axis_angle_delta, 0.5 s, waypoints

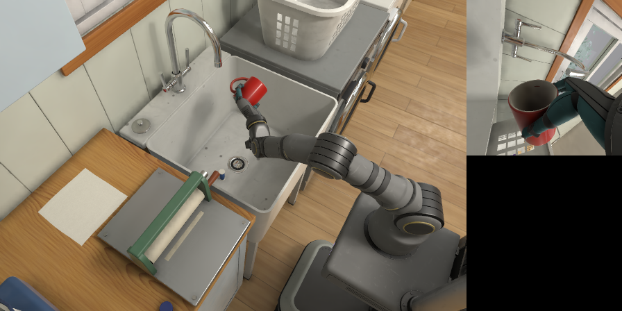R 636 -180 35, 32 -91 -28, 79 9 60, 70, tips 14 -4 105, 17 80 107, 4 78 106. Camera 243 532 875, 30 -47 -83, -84 -54 0

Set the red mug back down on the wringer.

position: -0.8 1.0 1.6; rotation: 0.78 -0.61 0.14 23.2; gripper: 5.5; thumb: 0.0 4.3 -0.2; index: 0.0 -2.2 0.1; middle: 0.0 -1.9 -0.2
